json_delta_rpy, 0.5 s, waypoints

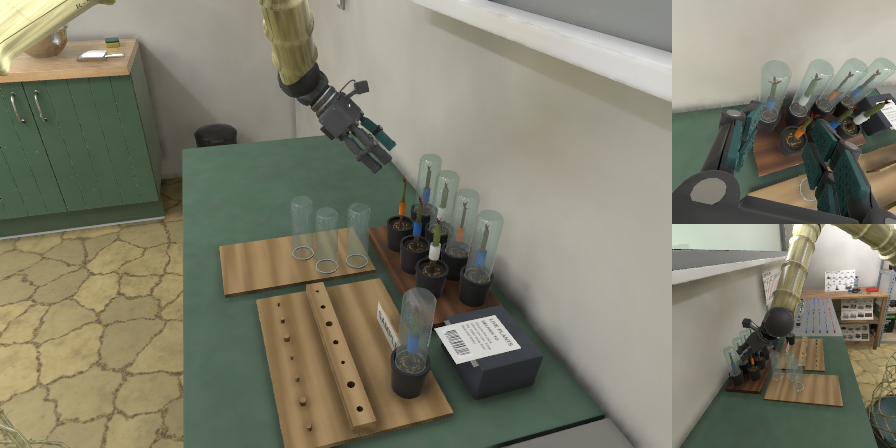R 912 -277 222, 33 -68 -66, -90 -43 -1, 57. Base. Camera 133 -760 644, 66 51 -55, 62 -79 1

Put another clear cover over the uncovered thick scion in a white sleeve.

{"arm": {"position": {"x": -171.9, "y": 95.5, "z": -26.7}, "rotation": {"roll": 21.5, "pitch": 10.0, "yaw": 5.4}}, "base": {"forward": -0.1, "left": 0.0, "turn_left": 0.0}}
